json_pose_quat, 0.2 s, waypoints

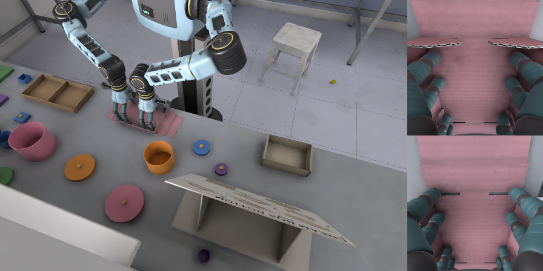R 423 51 19, 0 0 -100, -97 -23 0, 83, tips 19 -50 131, 19 50 131, -19 49 131, -19 -50 131. L 396 164 15, 0 0 -100, 97 23 0, 82, tips 19 49 131, 19 -49 131, -19 -50 131, -19 50 131. Base. Camera 790 680 781, -47 -32 -82, -56 83 -1
{"right": {"position": [0.423, 0.051, 0.019], "rotation": [0.000, 0.786, -0.619, 0.001], "gripper": 0.083, "thumb": [0.019, -0.050, 0.131], "index": [0.019, 0.050, 0.131], "middle": [-0.019, 0.049, 0.131], "ring": [-0.019, -0.050, 0.131]}, "left": {"position": [0.396, 0.164, 0.015], "rotation": [0.001, -0.620, -0.785, 0.000], "gripper": 0.082, "thumb": [0.019, 0.049, 0.131], "index": [0.019, -0.049, 0.131], "middle": [-0.019, -0.050, 0.131], "ring": [-0.019, 0.050, 0.131]}, "base": [0.000, 0.000, 0.000]}

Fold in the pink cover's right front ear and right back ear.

{"right": {"position": [0.423, 0.054, 0.018], "rotation": [-0.001, 0.786, -0.619, 0.000], "index": [0.019, 0.049, 0.131], "middle": [-0.019, 0.050, 0.131], "ring": [-0.019, -0.049, 0.131]}, "left": {"position": [0.396, 0.165, 0.004], "rotation": [0.001, -0.618, -0.786, -0.001], "thumb": [0.018, 0.048, 0.131], "index": [0.019, -0.050, 0.131], "middle": [-0.019, -0.048, 0.132], "ring": [-0.019, 0.051, 0.131]}}
